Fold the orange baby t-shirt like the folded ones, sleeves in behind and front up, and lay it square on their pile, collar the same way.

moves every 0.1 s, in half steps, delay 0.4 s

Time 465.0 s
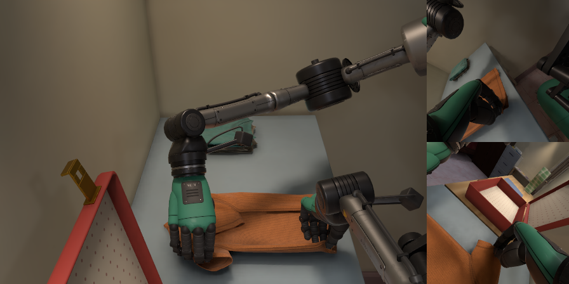C532 R489642388500600498511498401000t514546621i517558626m504554624r487550622l472552610e552598458 L545647395500600499493499400000t512454622i517445626m503444626r488451622l473449610e555590290

R503484523497506500500 L500494510
R502484524496508498500 L500496510497502500500
R503484529494510499500 L502498512496502501500
R504484536494510499500 L503498513496502501500
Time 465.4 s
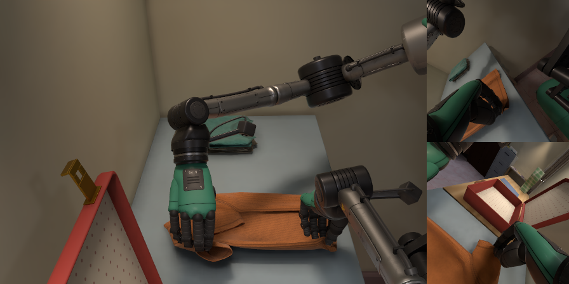C532 R489638391500600496506496400000t514546621i517558626m504554624r487550622l472552610e553598462 L545646397500600497493497400000t512454622i517445626m503444626r488451622l473449610e554590292

R505486540494510499500 L503496513497502500500
R505488540493510498500 L501496514497504500500
R505490540492510499500 L501498514496504501500
R506494542492510499500 L503498516496502501500
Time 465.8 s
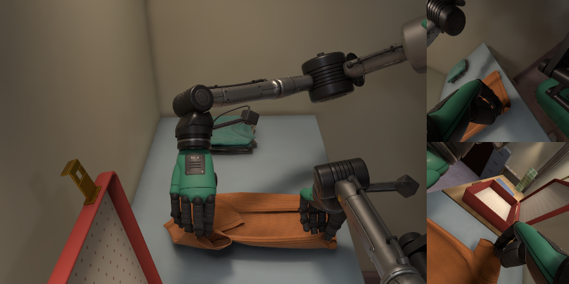C532 R490635397499600492500492400000t514546621i517558626m504554624r487550622l472552610e556598468 L546646399500600495491495401000t512454622i517445626m503444626r488451622l473449610e553590295

R504498543494510499500 L501500514496502501500
R505504540496510498500 L503502513496502501500
R506510539496510498500 L502502512
R505512537494510499500 L503502513497500500500
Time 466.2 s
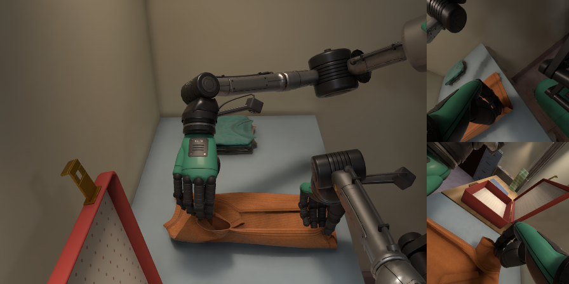C532 R491632405499599487493487401000t514546621i517558626m504554624r487550622l472552610e561599475 L546645402499600492489492401000t512454622i517445626m503444626r488451622l473449610e550590299

R505516537493508498500 L502504512496502498500
R504518536495508497500 L502506512494502499500
R503518532496508498500 L500506510
R503518526497508500500 L502506509
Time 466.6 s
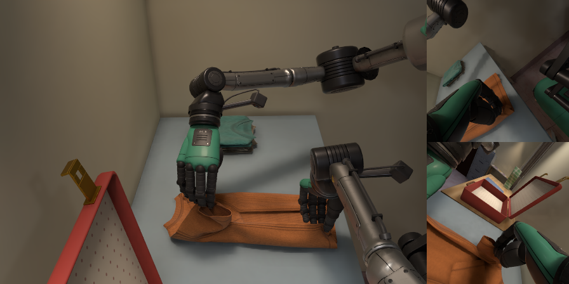C532 R492634414499599483485483402000t514546621i517558626m504554624r487550622l472552610e566600481 L546645404499599490488490401000t512454622i517445626m503444626r488451622l473449610e549590302

R503518523499506498500e516498516 L502506506500502500500
R504520520499506498500 L501506504e496496508
R501520520500506500500 L499506506
R501522517500506500500 L501506504
